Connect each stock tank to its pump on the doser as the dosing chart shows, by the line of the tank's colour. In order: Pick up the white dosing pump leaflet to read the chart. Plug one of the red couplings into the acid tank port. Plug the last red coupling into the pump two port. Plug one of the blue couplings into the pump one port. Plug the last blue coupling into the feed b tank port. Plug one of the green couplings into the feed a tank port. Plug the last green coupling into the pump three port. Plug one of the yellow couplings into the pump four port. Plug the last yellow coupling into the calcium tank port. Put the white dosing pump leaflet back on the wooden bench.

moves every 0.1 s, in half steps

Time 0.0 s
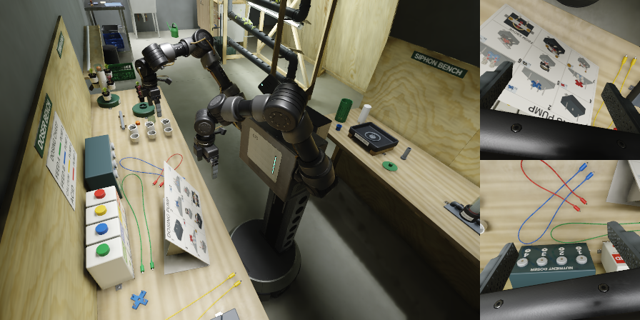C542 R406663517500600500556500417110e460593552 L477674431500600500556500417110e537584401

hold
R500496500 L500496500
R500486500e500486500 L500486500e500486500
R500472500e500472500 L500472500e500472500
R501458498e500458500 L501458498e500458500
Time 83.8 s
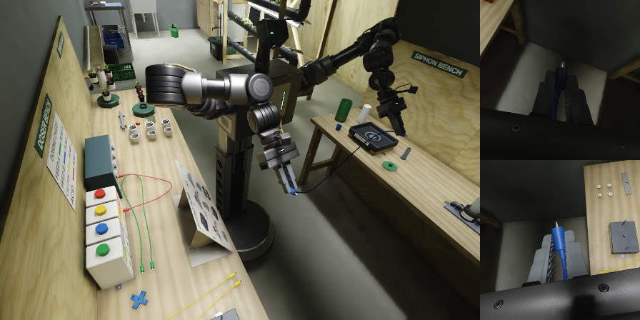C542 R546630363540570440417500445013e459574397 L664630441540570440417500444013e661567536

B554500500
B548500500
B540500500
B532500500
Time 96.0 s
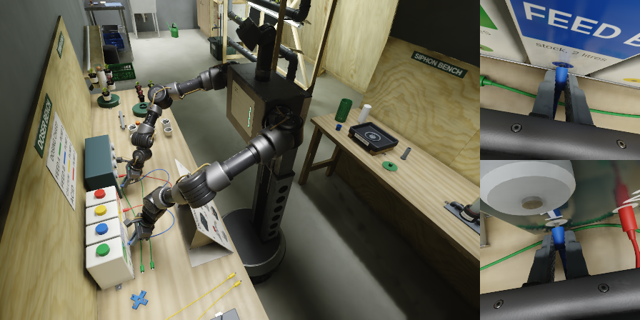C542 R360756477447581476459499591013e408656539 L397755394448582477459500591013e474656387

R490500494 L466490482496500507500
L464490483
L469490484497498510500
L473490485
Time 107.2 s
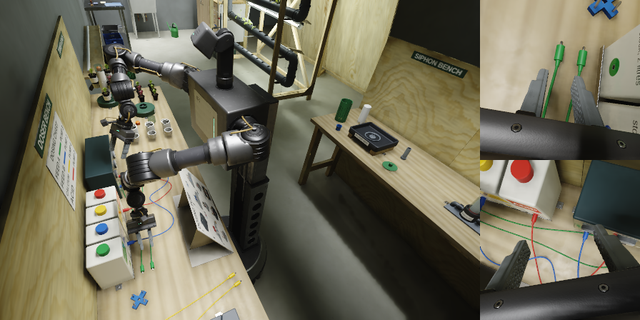C542 R370694469472587459419501558078e363613549 L417751386523581445407500462029e429648400

L516536472e518532473
L518546463502500501500e524548462
L521550460e528554458
L518548463e524550468
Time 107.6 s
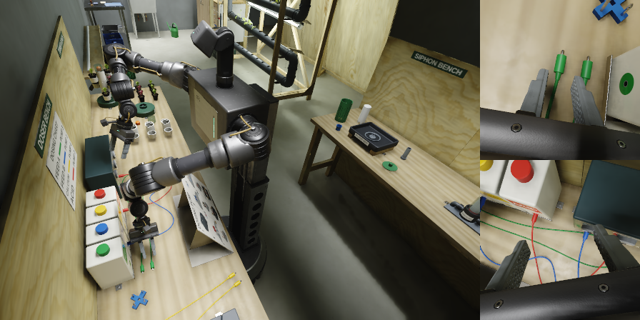C542 R370694469472587459419501558078e363613549 L420759380522581446408500462029e433656394

L514542470500502500500e521542478
L508530481e517530486
L505518488e513522490
L502508494
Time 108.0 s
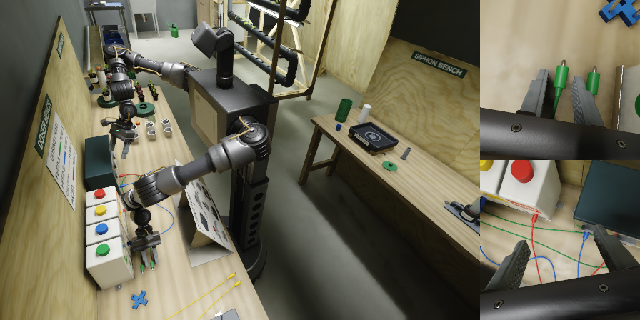C542 R370694469472587459419501558078e363613549 L422766375522581446407500463029e436662390

hold
L501502498
hold
L500500500500500500471
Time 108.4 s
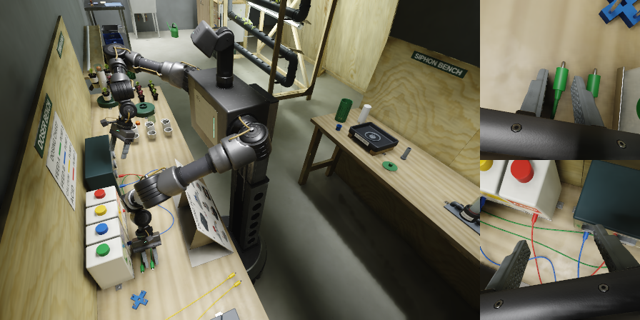C542 R370694469472587459419501558078e363613549 L423766375522581446407500463029e437663390

hold
hold
hold
hold
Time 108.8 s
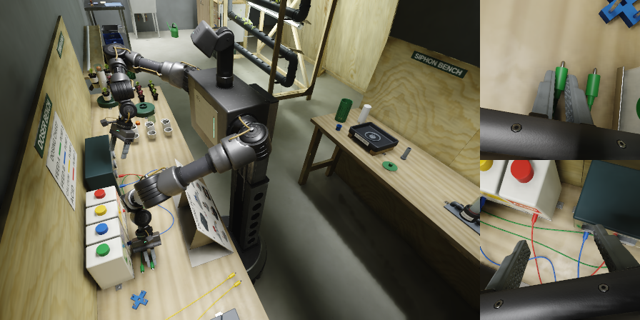C542 R370694469472587459419501558078e363613549 L422766375522581446407500463013e437663390

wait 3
R505504491500496500500 L503494497
R511508481499494502500 L505486494
R519516461499488502500 L512472486
R528524445499482502500 L520464480500502500500
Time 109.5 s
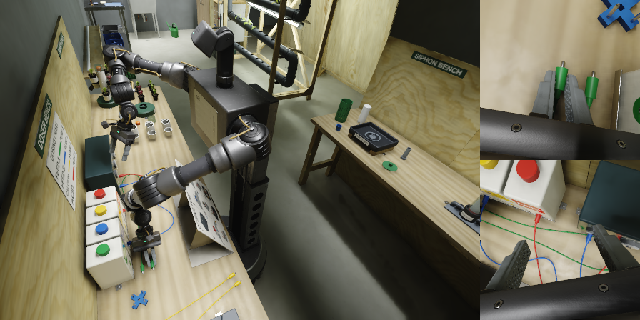C542 R372696466473586458416500555078e362614545 L423764374522581446407500463013e437661387

R539534423499474502500 L531454469502506501500
R549540408497468500500e489542420 L543452458503512500500
R554544399496464502500e493546415 L553454446503518500500
R556546396496464502500 L561460436503524500500
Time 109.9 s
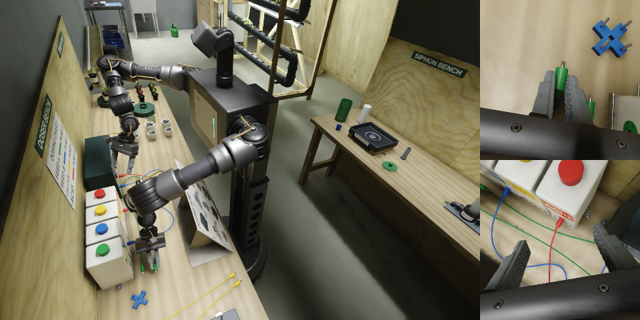C542 R380703449481586452407500537078e360622530 L431755366517582445405500470013e440652373

R556546396496464502500 L569466430504530501500
R556546396494464500500 L575472427506534500500e556452406
R556546396494464500500 L577474427506534500500e564454408
R556548396496462499500 L577474427506534500500e586464400
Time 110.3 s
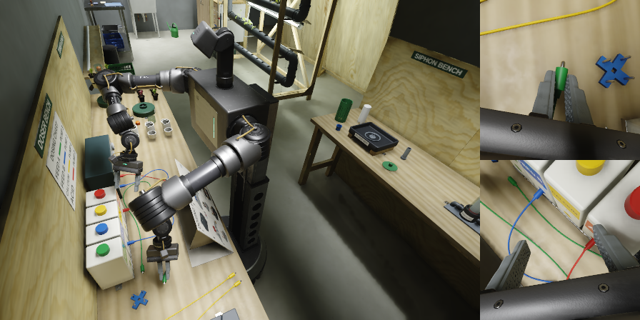C542 R390713429492584447401500514078e361633514 L444749352505584445400500491013e450642355

R556546396496462499500 L576474428506534500500e622484386
R558546397494464500500 L575476427506536500500e660496378
R559546395494464500500 L573478428506534500500e689504387
R558546397496464499500 L568478434504532501500e701502407
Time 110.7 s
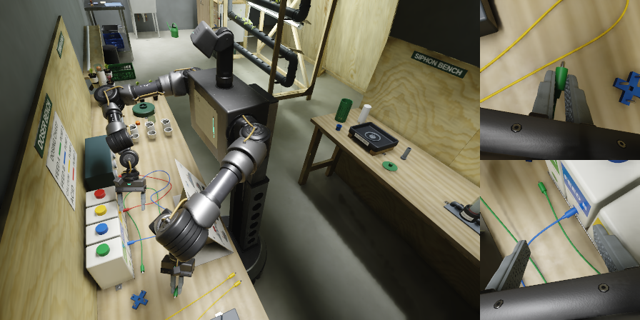C542 R401722409506583445401500490078e366642498 L458744338493586449401501514013e477640333

R554550402496464499500 L556480445503526500500e683504434
R549552411496468499500 L543484458502522501500e654502462
R539560426496472499500 L526490472500514500500e604506482
R530570442496478499500 L514494486500508500500e566506490
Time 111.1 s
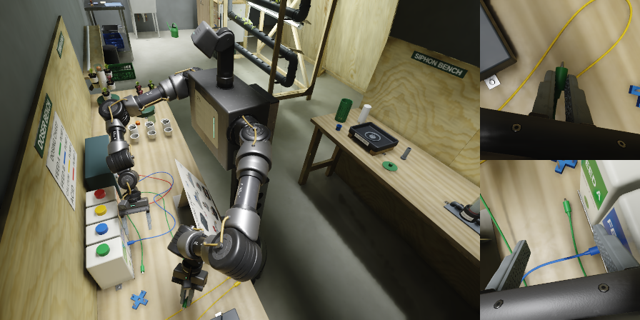C542 R411732391519582446405501468078e375650482 L467741329486586452404500529013e507641323

R520574464497486500500 L504498495e527504496
R511574481498492499500
R504562493
R500548497
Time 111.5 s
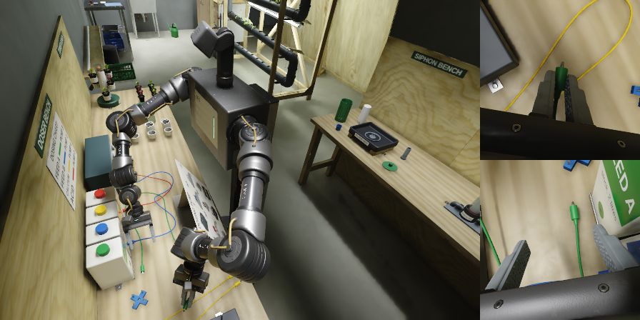C542 R414746386523581446408501461078e383659476 L468741329485587452405500530013e511642323

R499530502
R499516502
hold
hold
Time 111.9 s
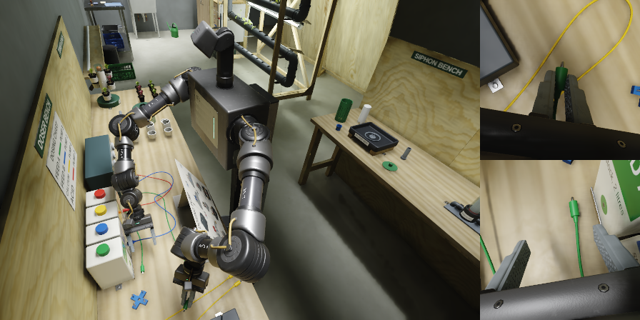C542 R414750386523581446408501461078e384662476 L468741329485587452405500530013e511642323

hold
R501504496
R505510488499502502500
R512524479499504502500
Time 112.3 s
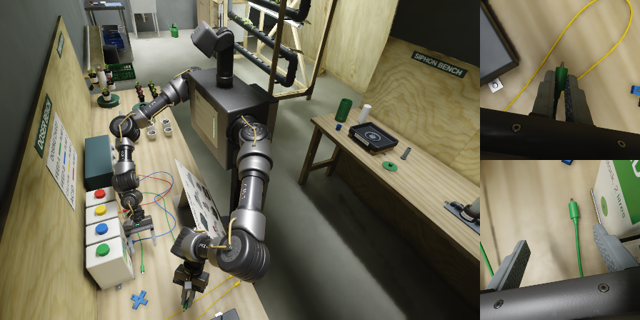C542 R414751384523581445407500462078e385663475 L468741329485587452405500530013e511642323

R517534470500506503500
R520544464502506501500
R521548460
R518548463500504500500
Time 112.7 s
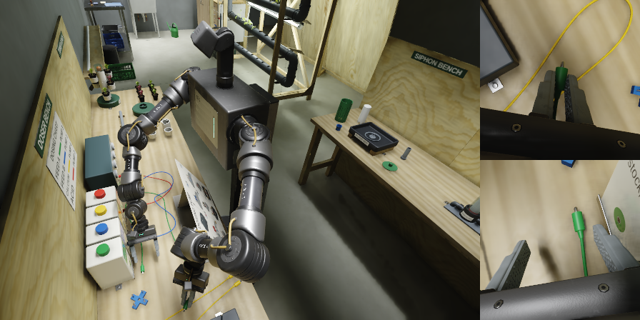C542 R418760377521581445406500465078e394669469 L468741329485587452405500530013e511642323

R513542469
R508530478
R505520488
R502510494
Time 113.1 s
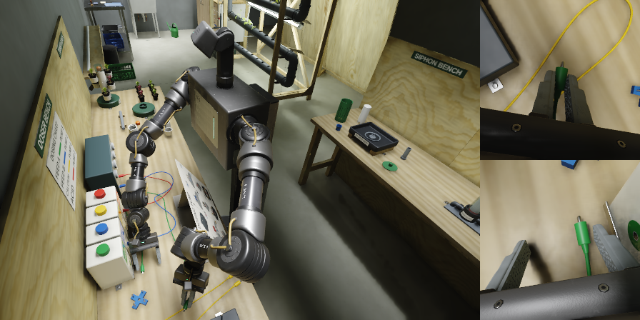C542 R419766373520581445406500466078e403673464 L468741329485587452405500530013e511642323

R501506498
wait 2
R500498500500500500460
R500498500500500500460
R500498500500500500460
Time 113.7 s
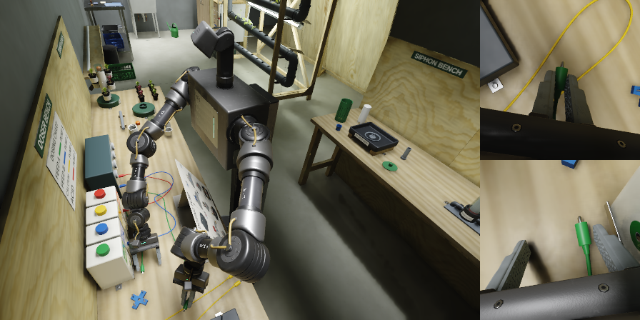C542 R420766373520581445406500466077e404674463 L468741329485587452405500530013e511642323

R500500500
R500500500500500500460
R500500500500500500460
R500500500500500500466
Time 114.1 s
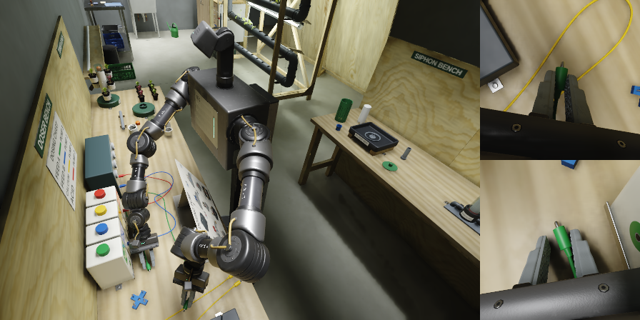C542 R420766373520581445406500466019e404674463 L468741329485587452405500530013e511642323

hold
L500498500
hold
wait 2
R503494500 L501492498500502500500
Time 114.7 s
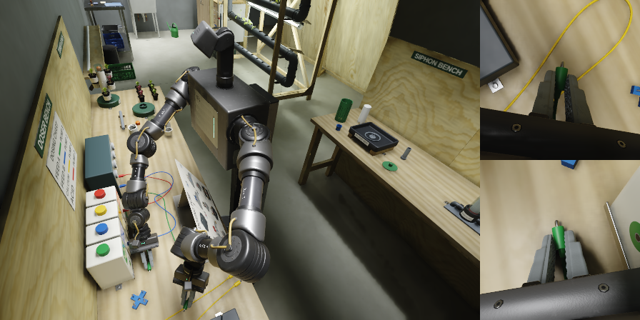C542 R420766373520581445406500466013e404674463 L468741329485587452405500530013e511641323

R507486495 L501484496500504500500
R513474488 L499468489499506502500
R520462483 L497454485497508500500
R526446478 L497438479496510502500
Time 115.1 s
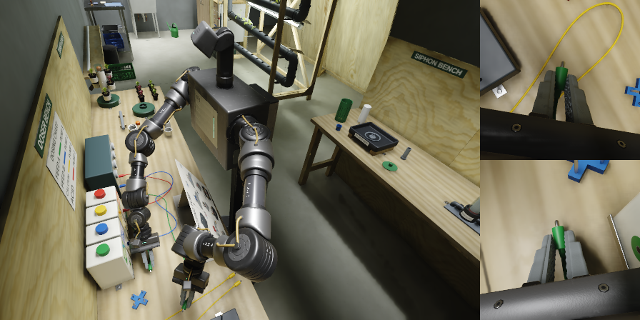C542 R422760370520581445406500466013e403671462 L468734326483586452406500534013e515638322

R526432475 L498426475496512502500
R525420477498502499500 L498416472496512502500
R521412481500506497500 L498412472496514502500
R516402490501510498500 L496412471493514502500
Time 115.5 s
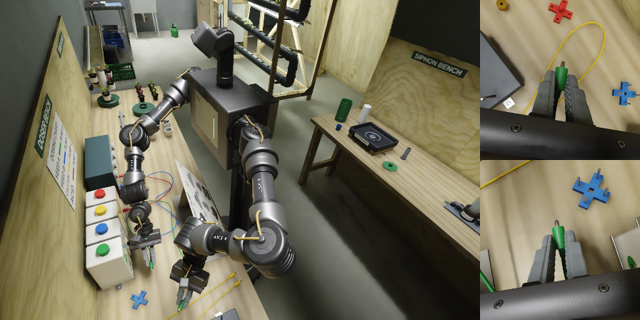C542 R427745366519581444405501468013e400663460 L467718321477584452409500542013e525630322

R510394498500512500500 L497412469493514502500e557462504
R503386503500514500500 L496412471495514503500e559464508
R499384507500516500500 L496412471496514502500
R498380509500518500500 L493410474496514502500
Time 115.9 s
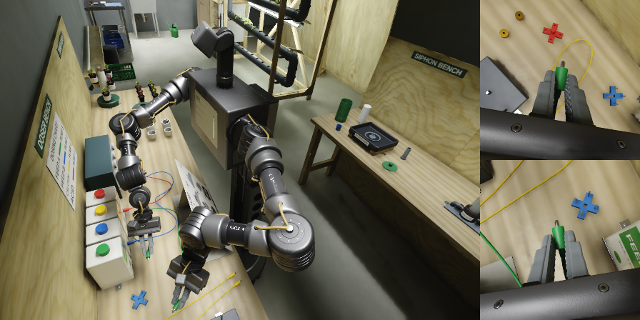C542 R428723367513581443402500478013e393651460 L466701315471582451414500551013e536624323

R499380510500520500500 L491408477495514503500
R498382509500520500500 L486408483495514503500
R495384509501518498500 L481406489495514503500
R491384511500520500500 L475404495495514503500e506464505
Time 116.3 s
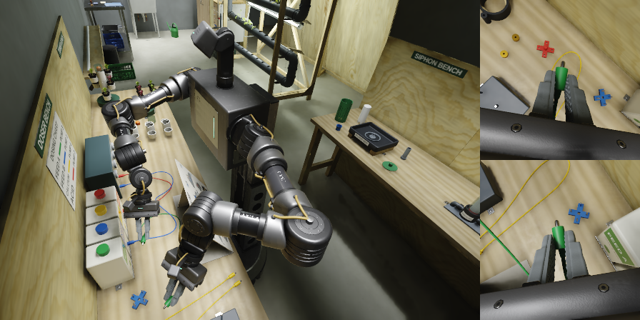C542 R427700369506581441400501491013e389637460 L463683312465580452419500559013e543620324

R484384516500520500500 L473402498495512503500e498448506
R480386520497522500500e493414505 L470400501495512503500e496436507
R474386522497524500500 L470400501495512503500e495440509
R468388525497524500500 L470400501495514503500e498442512
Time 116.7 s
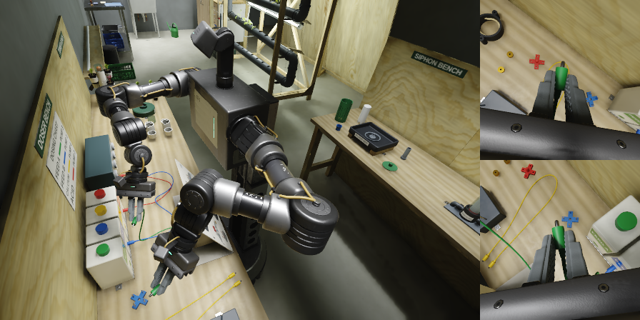C542 R423678372497580439400500506013e388621462 L458664312459577452424500565013e543609326

R465388526497524500500 L472402502495512503500e497450510
R464388527497526500500e500406521 L470402501496512505500e497448513
R464388527496526502500e511380527 L470400501496512505500e497446516
R463388529496526502500e517374535 L470400501496514505500e497448516
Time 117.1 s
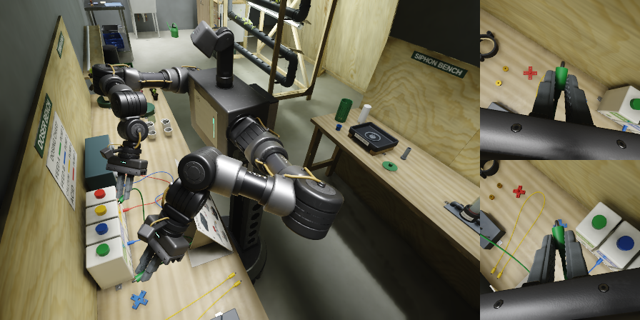C542 R416656377486578439403500523013e388602466 L452645312453575454430500571013e542599328

R464388527496526502500e525378539 L472400502495514503500
R466388529496526502500e529390540 L471400504496514505500
R464390527496524502500e534394544 L470400501496512505500
R465396526496524502500e535406542 L472404502496512505500
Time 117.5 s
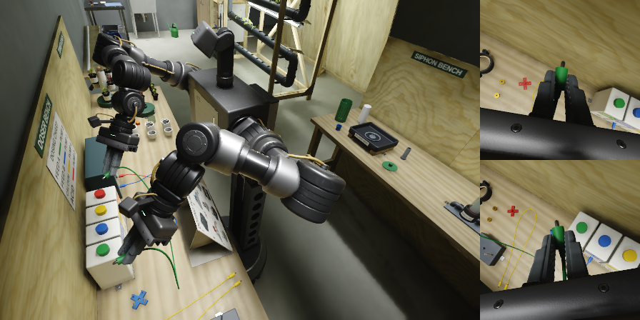C542 R409635383475576440408500539013e393580474 L447626313447572456437500577013e541590331

R467402524497522500500e539412541 L472406502496512505500
R474418522497518500500e539428535 L476418503496512505500
R480438517499514502500e532448527 L480434502496508505500
R488460511499510502500 L486454501497506503500
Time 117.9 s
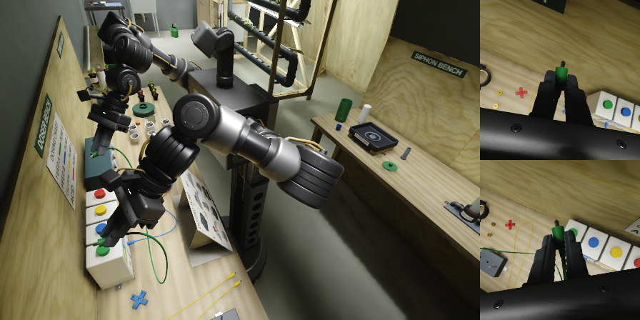C542 R404620387468575442413500549013e400566481 L442611313442570459442500582013e538583334

R491478505 L490470499499504502500
L496486499
hold
R500500500
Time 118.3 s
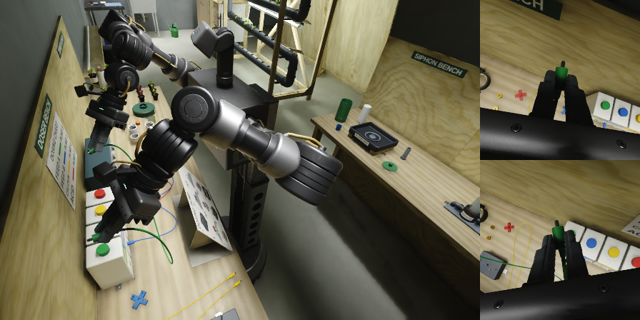C542 R403619387467575442414500551013e401564482 L441608313441570459443500582013e538582335

hold
hold
L500500500
hold
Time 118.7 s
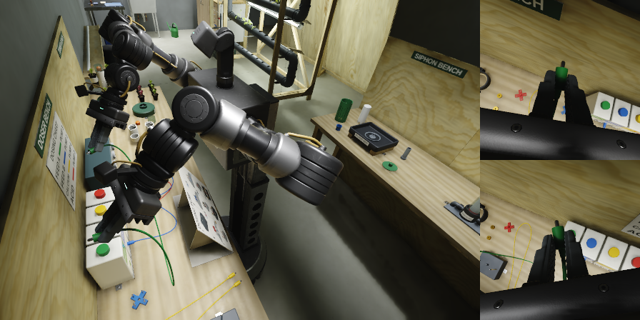C542 R404618387467575442414500551013e401564482 L442608313441570459443500582013e538582335

hold
hold
hold
hold
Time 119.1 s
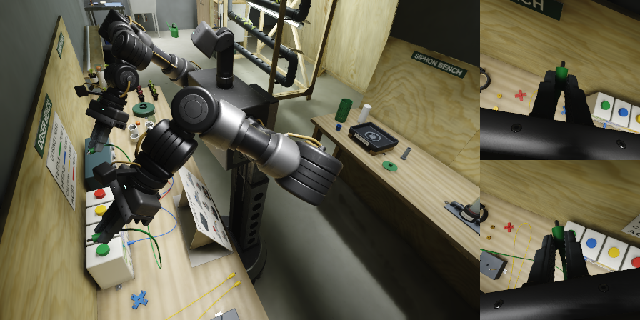C542 R404618387467575442414500550013e401564482 L441608313441570459443500582013e537582335

hold
hold
hold
hold
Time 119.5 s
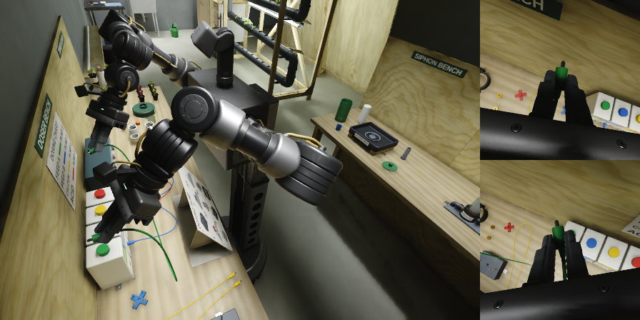C542 R404619387467575442414500550013e401564482 L441608313441570459443500582013e537582335

hold
hold
hold
hold
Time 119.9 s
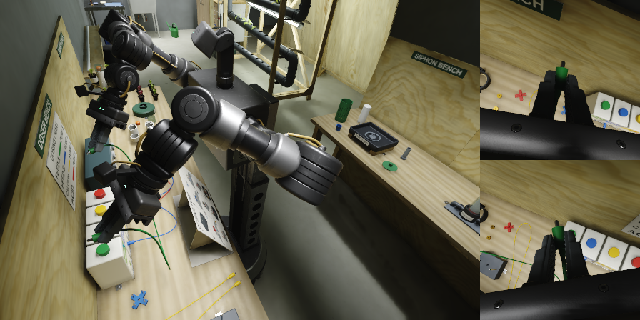C542 R404618387467575442414500550013e401564482 L441608313441570459443500582013e537582335

hold
hold
hold
hold
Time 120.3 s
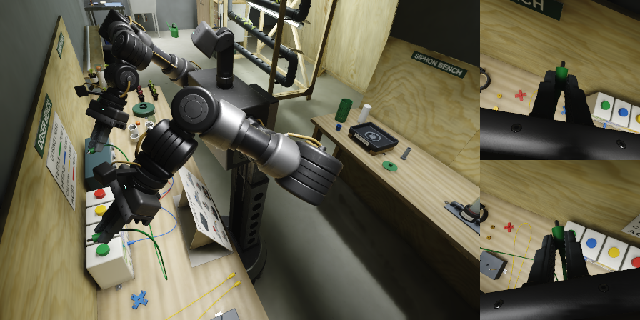C542 R404618387467575442414500550013e401564482 L441608313441570459443500582013e537582335

hold
hold
hold
hold
